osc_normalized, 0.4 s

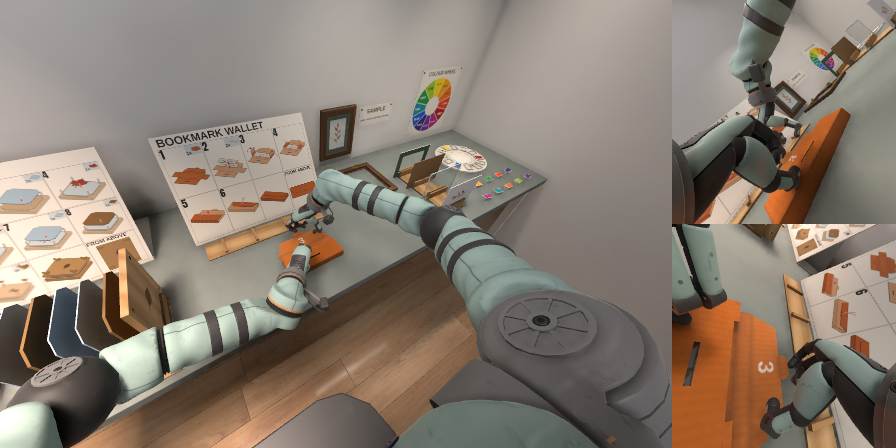R 581 -262 16, -9 -12 -99, 64 75 -15, 31, tips 13 10 91, 12 71 92, 5 37 62. L 484 -214 37, 48 -34 -81, -66 48 -58, 0, tips 12 -23 102, 16 -27 66, 5 -30 61. Base. Camera 125 -46 578, 57 -41 -72, -53 -85 6

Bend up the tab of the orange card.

[-0.046, -0.004, -0.007, 0.000, 0.000, 0.000, 0.28, 0.000, 0.000, 0.000, 0.001, -0.008, -0.003, 0.000, 0.000, 0.000, 0.000, 0.000, 0.000, 0.000, 0.000, 0.000, 0.91, 0.000, 0.000, 0.000, 0.000, 0.000, 0.000, 0.000, 0.000, 0.000, 0.000, 0.000, 0.000]
